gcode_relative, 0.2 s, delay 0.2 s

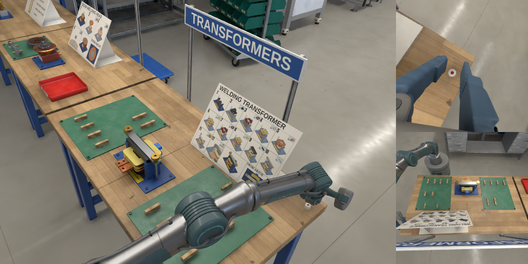R 910 -106 45, 52 9 -85, 27 -96 7, 32. Base. Camera 114 -413 929, 48 61 -63, 81 -59 4

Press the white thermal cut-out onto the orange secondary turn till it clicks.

G4 P0
